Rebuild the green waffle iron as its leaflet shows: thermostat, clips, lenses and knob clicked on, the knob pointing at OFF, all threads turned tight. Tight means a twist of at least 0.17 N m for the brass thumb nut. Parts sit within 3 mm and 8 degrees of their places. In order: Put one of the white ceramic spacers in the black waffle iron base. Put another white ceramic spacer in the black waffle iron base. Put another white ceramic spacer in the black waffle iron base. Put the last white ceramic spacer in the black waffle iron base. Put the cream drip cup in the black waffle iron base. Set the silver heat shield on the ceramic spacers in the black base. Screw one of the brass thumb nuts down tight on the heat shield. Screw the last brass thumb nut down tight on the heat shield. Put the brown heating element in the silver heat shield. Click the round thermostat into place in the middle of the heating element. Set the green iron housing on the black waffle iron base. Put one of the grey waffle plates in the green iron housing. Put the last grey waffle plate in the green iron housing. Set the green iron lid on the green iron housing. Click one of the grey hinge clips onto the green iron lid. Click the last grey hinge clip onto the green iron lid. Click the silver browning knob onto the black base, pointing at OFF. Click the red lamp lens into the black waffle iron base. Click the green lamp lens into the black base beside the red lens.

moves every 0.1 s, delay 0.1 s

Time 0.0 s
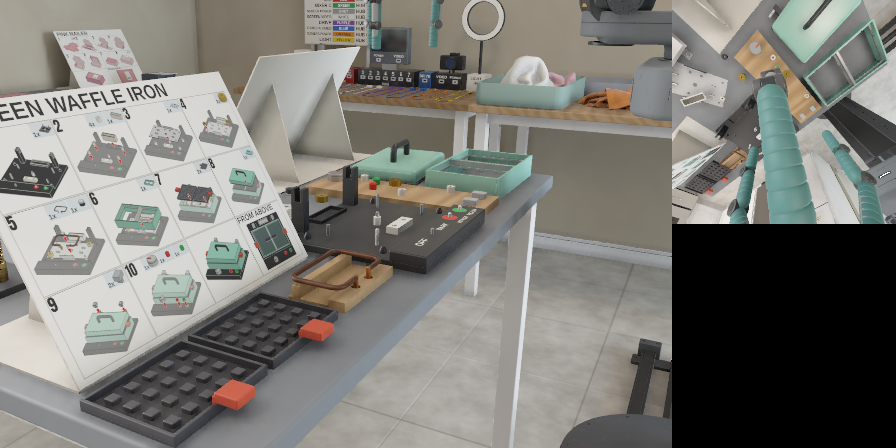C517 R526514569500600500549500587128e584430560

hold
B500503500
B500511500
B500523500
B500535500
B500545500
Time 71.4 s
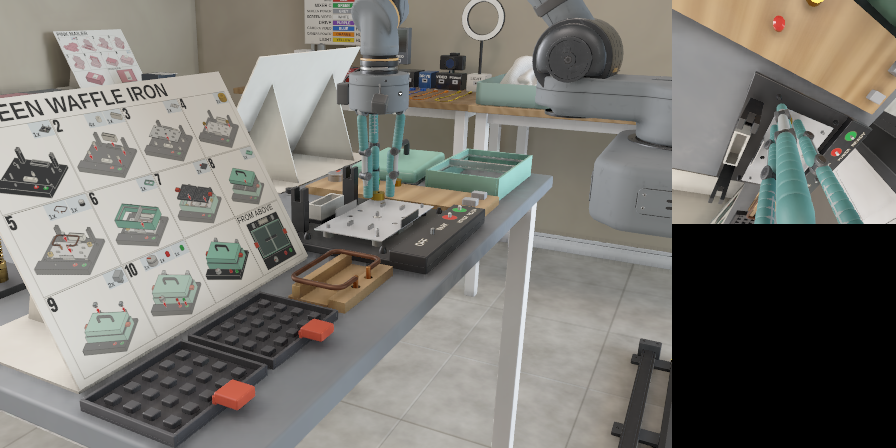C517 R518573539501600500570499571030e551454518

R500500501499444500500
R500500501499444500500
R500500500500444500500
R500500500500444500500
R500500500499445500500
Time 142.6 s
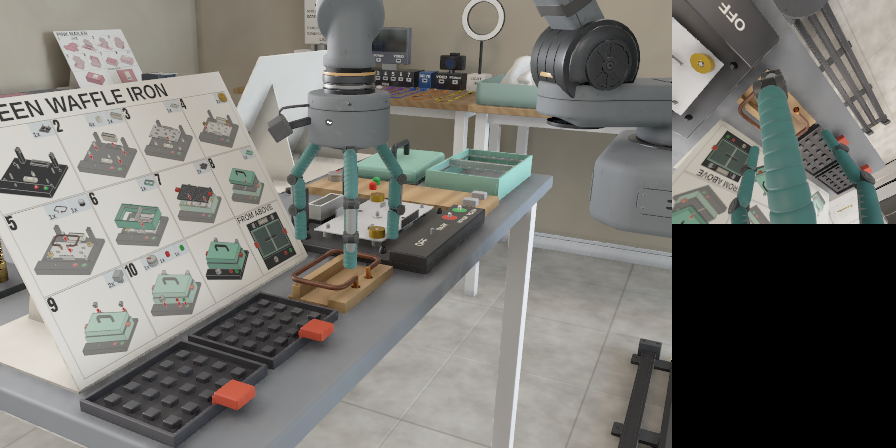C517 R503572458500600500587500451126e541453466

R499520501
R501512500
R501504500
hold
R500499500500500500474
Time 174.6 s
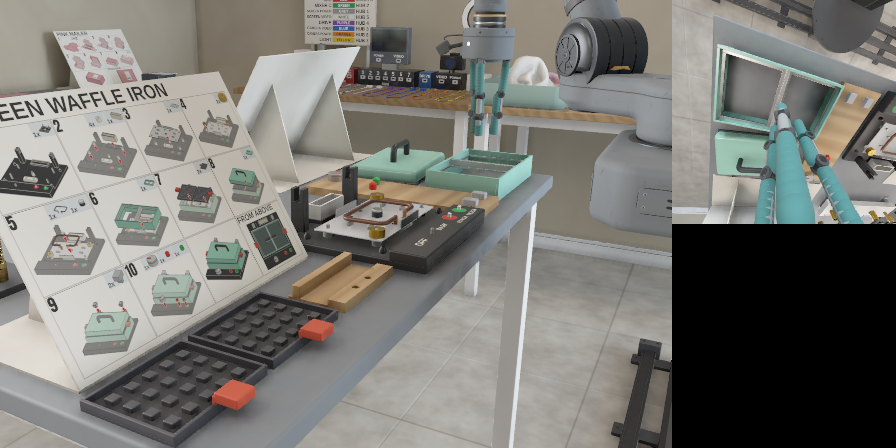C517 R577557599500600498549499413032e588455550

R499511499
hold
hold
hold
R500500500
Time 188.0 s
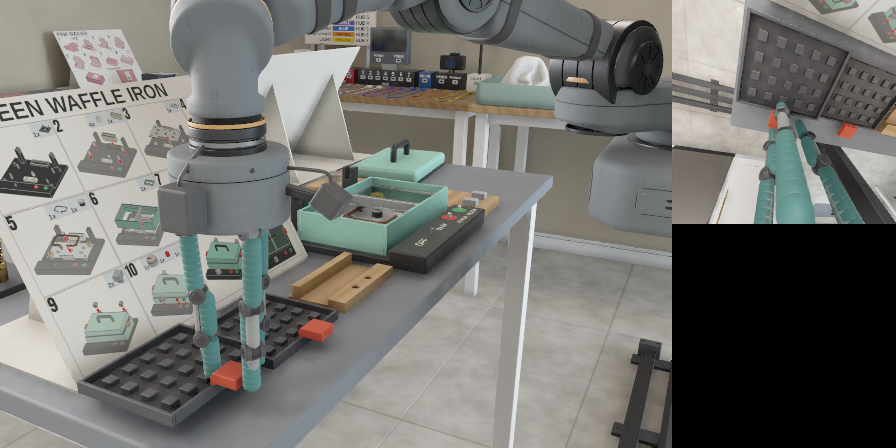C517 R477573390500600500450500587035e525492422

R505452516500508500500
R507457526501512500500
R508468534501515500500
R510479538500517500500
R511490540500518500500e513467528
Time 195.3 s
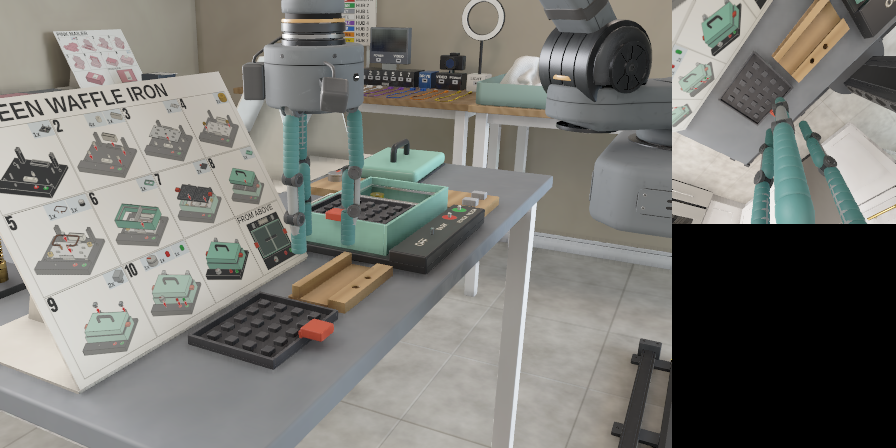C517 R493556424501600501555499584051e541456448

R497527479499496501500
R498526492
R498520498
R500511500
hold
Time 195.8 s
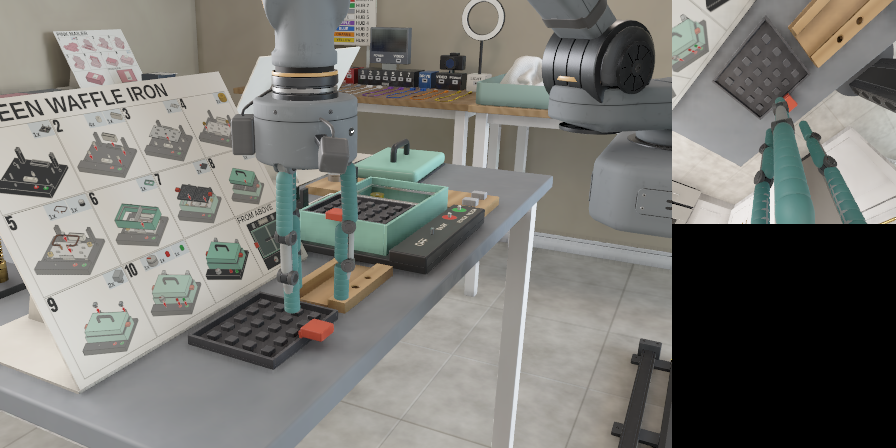C517 R492568416501600500550500586051e536463440

hold
R499499501500499500500
hold
hold
hold
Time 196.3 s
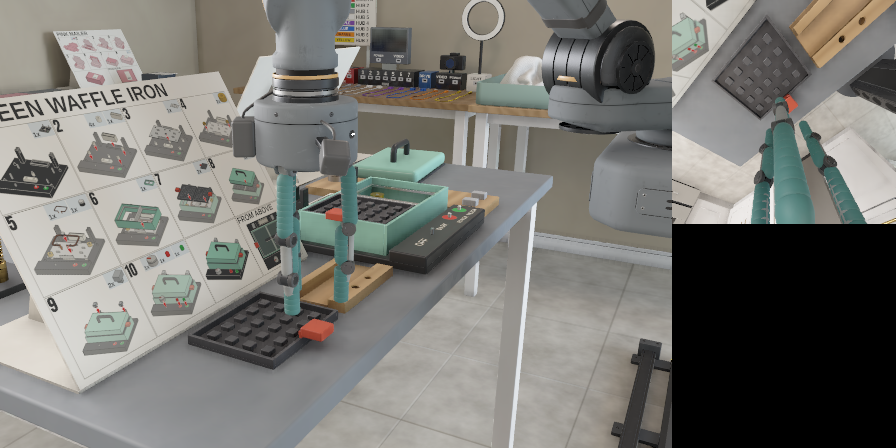C517 R492568416500600500550500587051e536463440

R500508501
R500516502
R500520501
R500519500
R500517500
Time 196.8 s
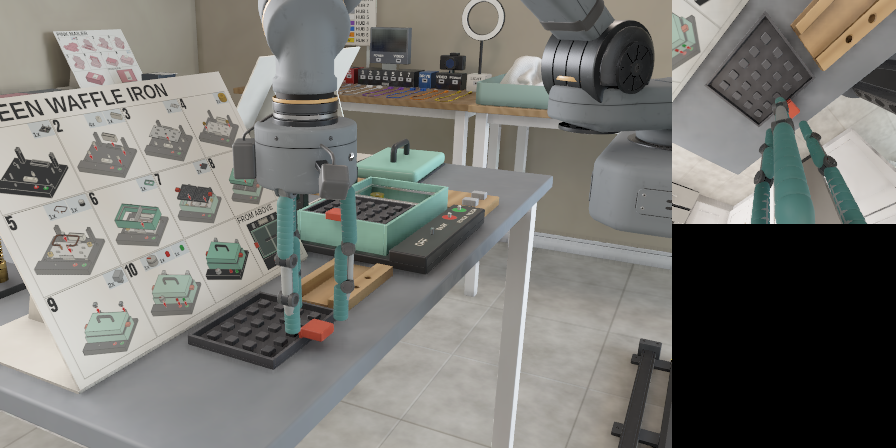C517 R492575416501600500550500587051e534465439

R500513500
R500508500
hold
hold
R500499500500500500471
hold
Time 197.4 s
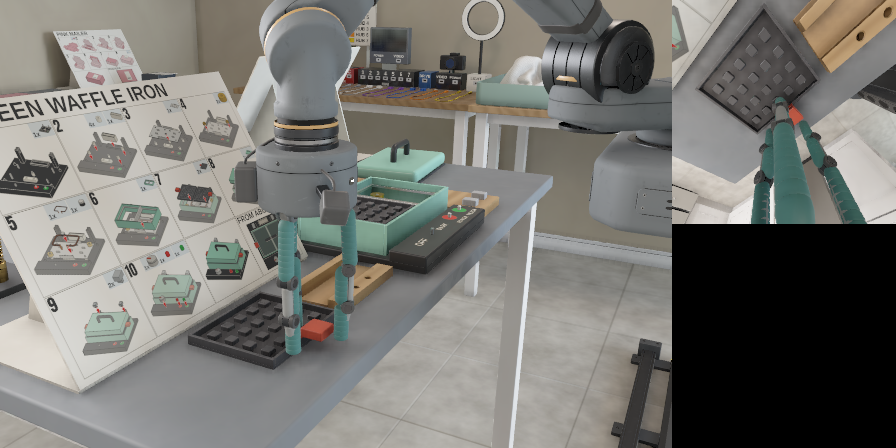C517 R492579416501600500550500587051e532468438

R500500500
hold
hold
hold
hold
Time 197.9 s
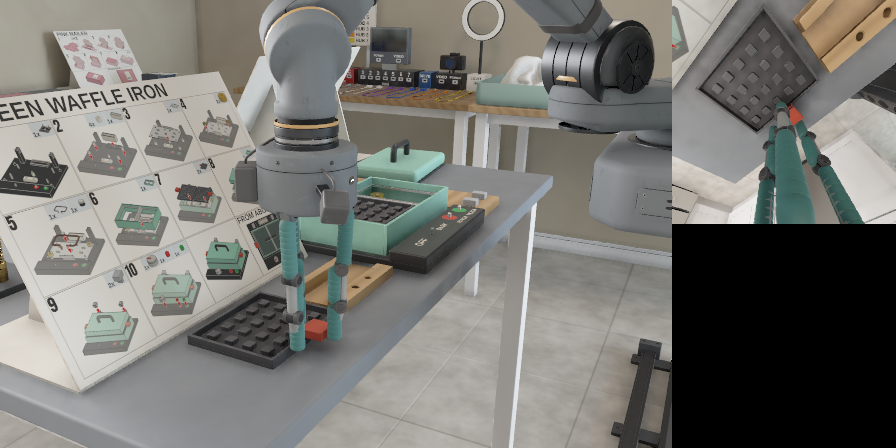C517 R492579417501600500550500587035e532468438

hold
hold
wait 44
R500487500
R500472501500499500500
R501458506500498501500
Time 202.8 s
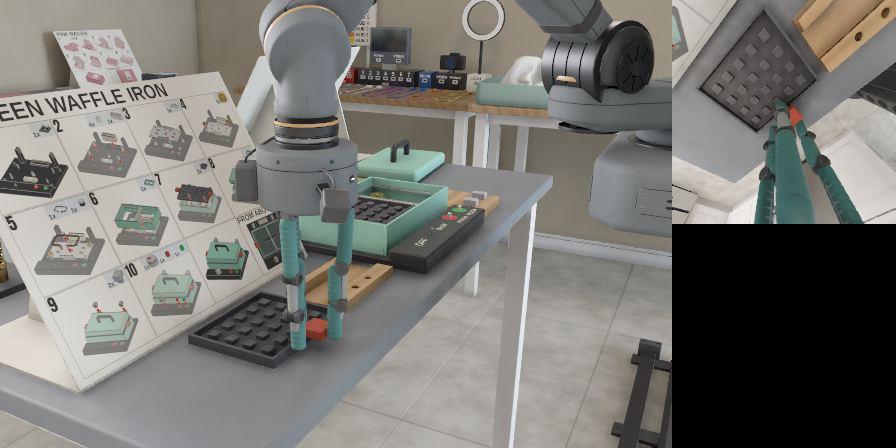C517 R492578416501600500550500587035e532467439

R504452511501496501500
R507453521501493500500
R510458530501489500500
R513469541500486500500
R516479548500483499500
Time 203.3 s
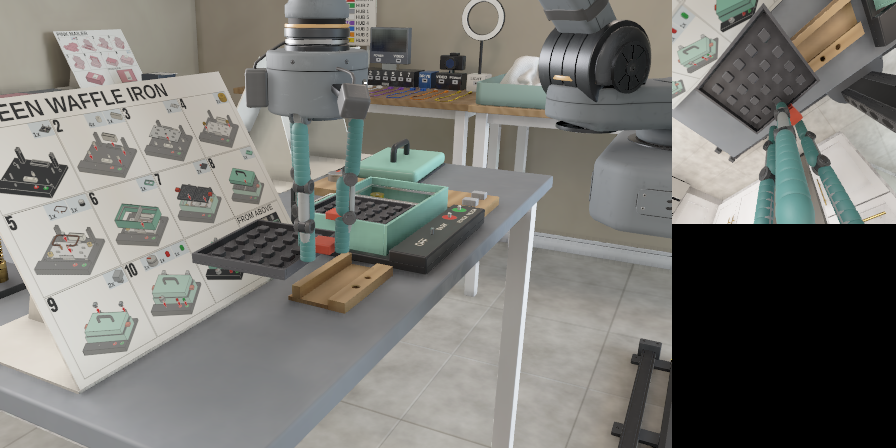C517 R495555425499600500540500592035e543455448

R517489552501482499500
R517495553501481499500
R518499553501481499500
R517499553501482500500
R517499553501482500500
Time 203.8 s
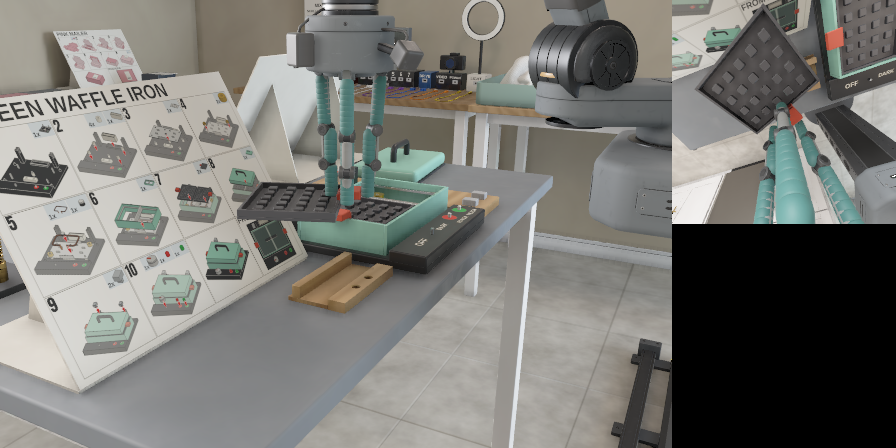C517 R504549451500600499507501600035e554447467

R517499552501482500500
R517500552501482500500
R517499552501482500500
R517499552501481500500
R517499552501481500500
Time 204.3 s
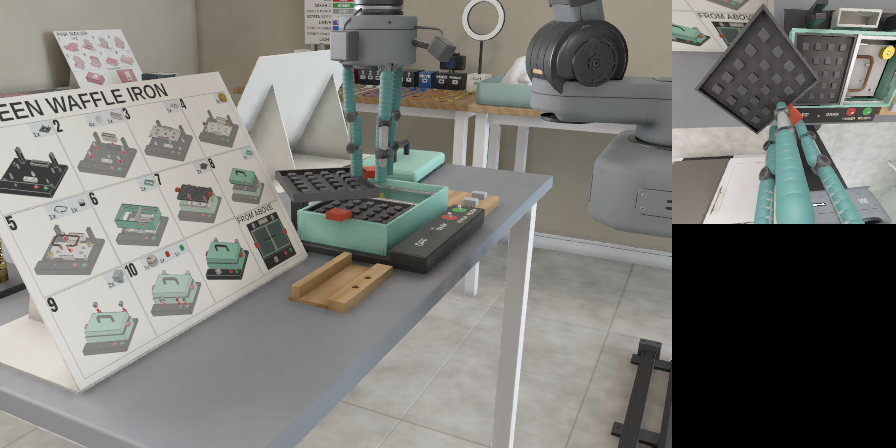C517 R514549479500600499473501596035e564444484

R517499553501482500500
R517499553501482500500
R517499552501482500500
R517499552501481500500
R517499552500481501500
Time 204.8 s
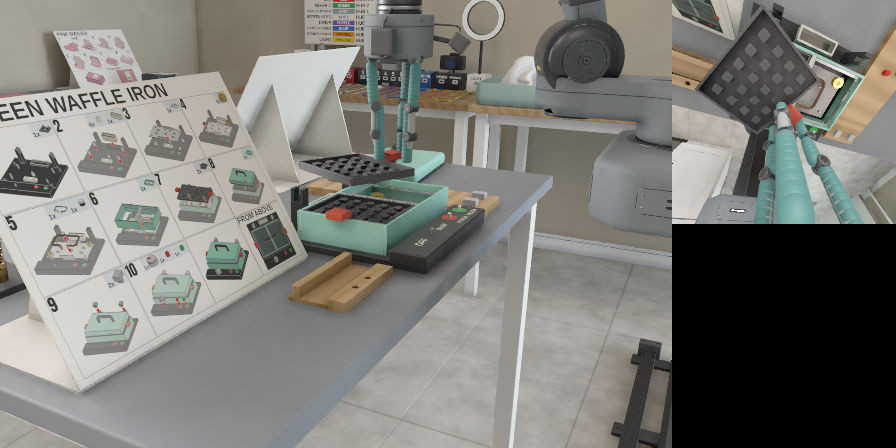C517 R523549507500600500442500581035e572443499

R517500552500482501500
R516500552501482501500
R515503549501483500500
R512513538501486500500
R508523525501491501500
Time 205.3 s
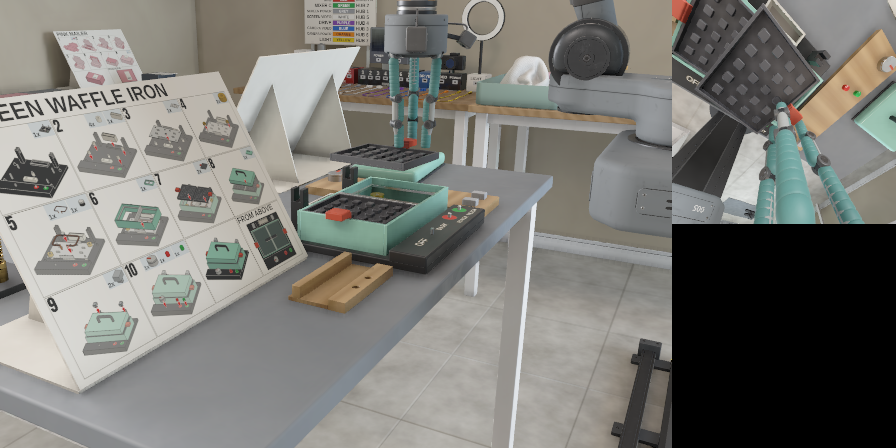C517 R533550535501600500418501557035e577444513

R504524512501496501500
R501518503
R500509500
R500503499
hold
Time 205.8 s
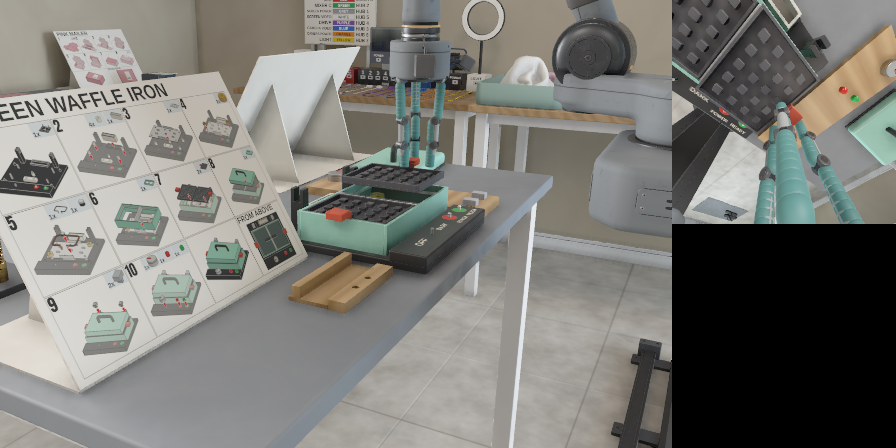C517 R535560542501600501413500550035e573446519

hold
hold
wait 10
R500499500499499499500
R501499500500499497500
R501499500500500496500
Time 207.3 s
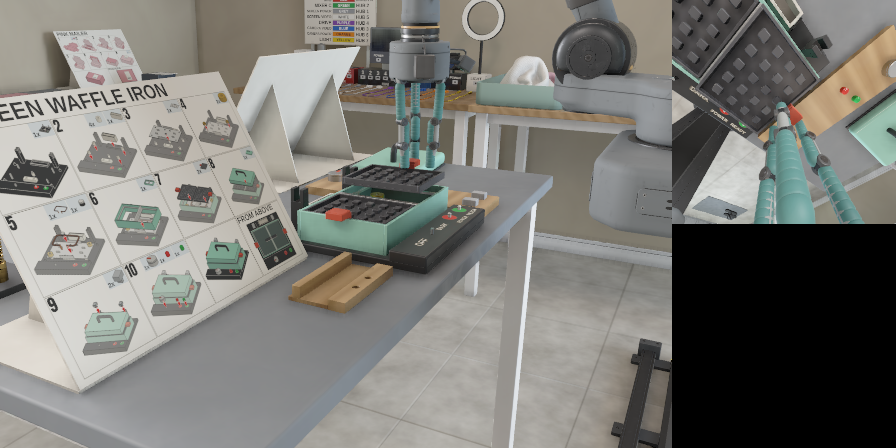C517 R535560542502600500413501549035e573446519

R501500500500500496500
R500502500500500497500
R500505500
R499504499
R498501499
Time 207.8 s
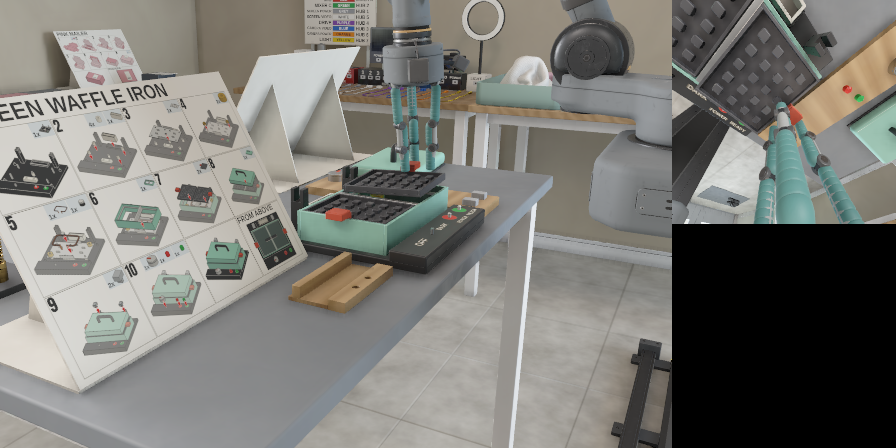C517 R536562542507600501413506550035e568448520

R497500499
R498501499499500502500
R500504500498500504500
R502506500498500506500
R502507500499500505500
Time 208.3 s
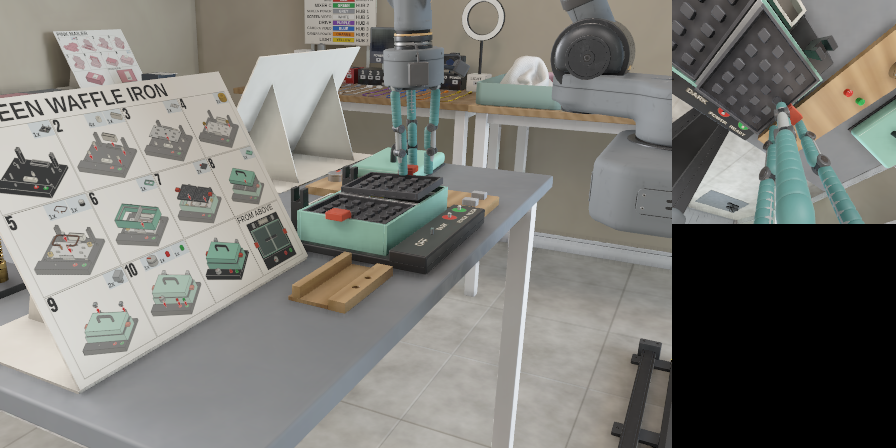C517 R535563542505600500413504549035e568448521

R502506500499500503500
R501505500
R500504501
R500502500
hold
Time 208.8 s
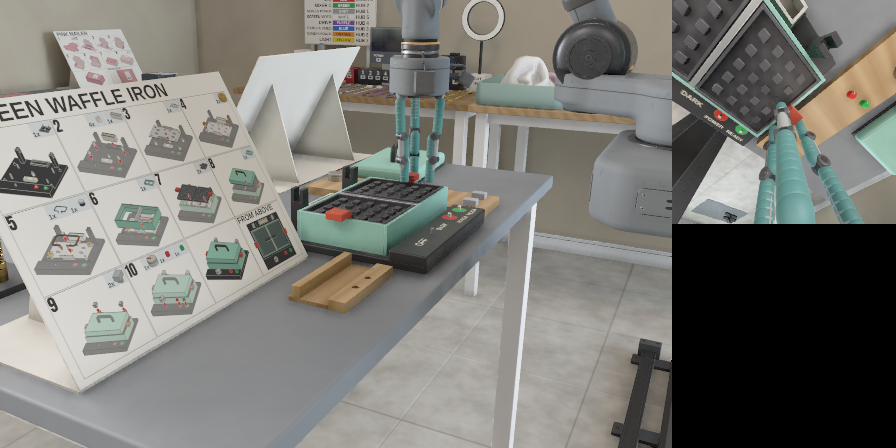C517 R535567542500600499413501549035e569448522

hold
hold
R500500500499500500510
R500500500499500500508
hold
hold
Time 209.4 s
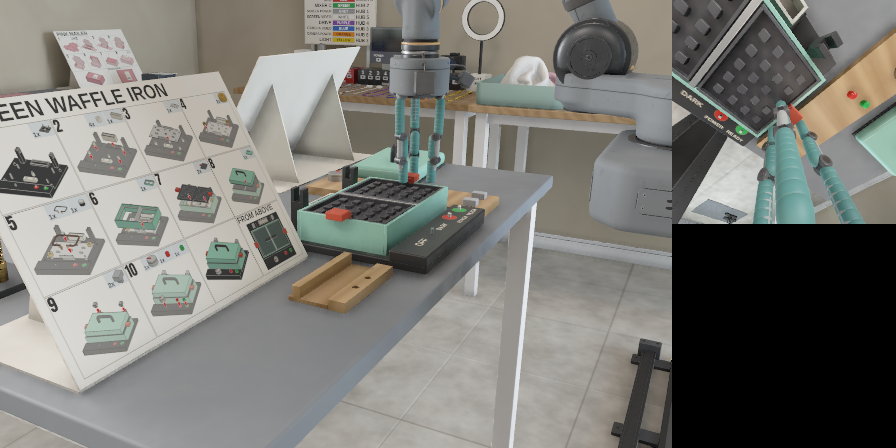C517 R535567542500600499413501549043e569448523

hold
hold
R500488500
R500474501
R501463507501505501500
R501460516501511501497
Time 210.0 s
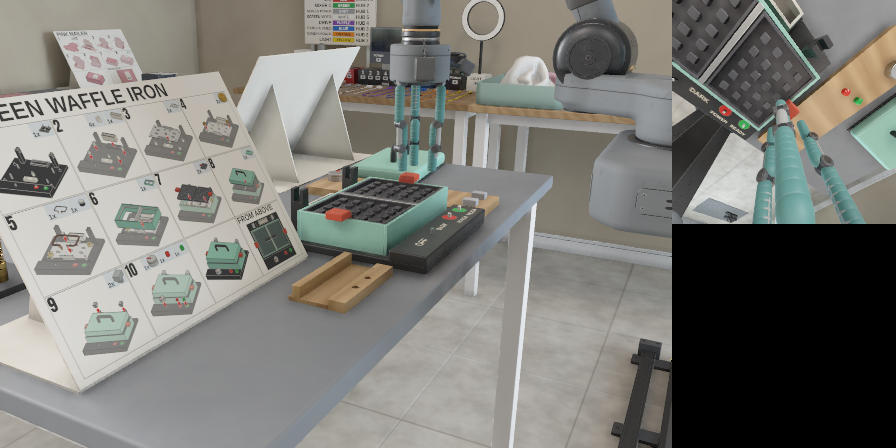C517 R535559542500600499413500550043e572447521

R500469530500521501500
R500481543500530501500
R501492550500534502500
R501498551500535502500
R501500550500535502500
